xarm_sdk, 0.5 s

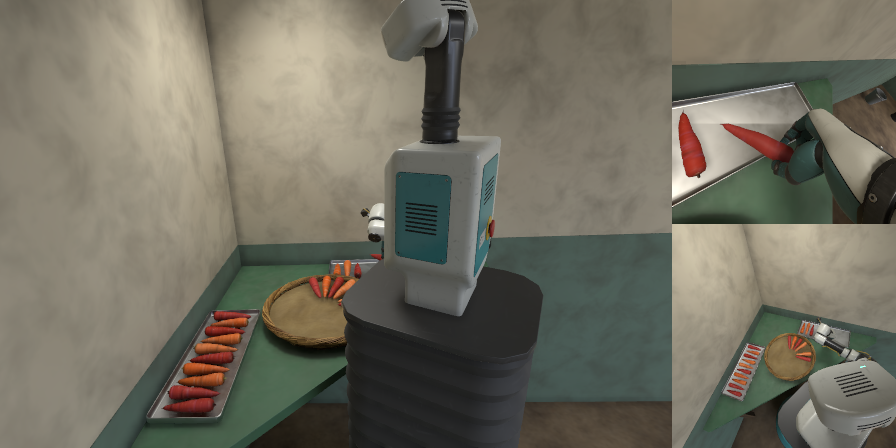R 308 -522 105, 17 6 -98, -39 -91 -12, 14, tips 15 26 124, 15 66 125, 7 44 63, -10 42 57, -21 41 51. Base. Camera -201 662 717, 50 -80 -34, -86 -52 -5
arm.set_servo_cartesian([307.6, -521.5, 105.2, -173.0, -7.8, -24.0])
arm.set_gripper_position(120)
arm.move_thumb(14.7, 26.4, 124.3)
arm.move_index(14.8, 66.0, 125.1)
arm.move_middle(6.7, 44.0, 63.1)
arm.move_ring(-10.1, 41.7, 56.9)
arm.move_little(-21.2, 40.7, 51.3)
base.move(0.0, 0.0, 0.0)

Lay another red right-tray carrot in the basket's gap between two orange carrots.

arm.set_servo_cartesian([326.1, -453.1, 105.6, -176.0, -8.1, 14.1])
arm.set_gripper_position(0)
arm.move_thumb(16.7, 46.8, 118.4)
arm.move_index(17.9, 46.8, 119.0)
arm.move_middle(6.7, 44.3, 62.9)
arm.move_ring(-10.4, 42.1, 56.7)
arm.move_little(-20.9, 40.9, 51.0)
